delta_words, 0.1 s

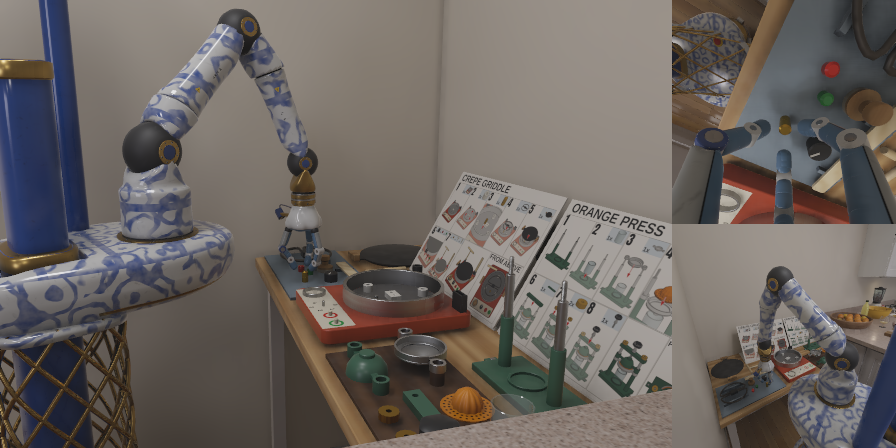R -78 405 1357, 1 100 -1, 96 0 28, 35, tips 0 -25 146, 22 13 146, -23 13 147. Base. Camera 462, 0 22 98, 100 0 0

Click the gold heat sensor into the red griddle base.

R right 0 tipaway 0 open 1t500500500i500500500m500500500 B500500500
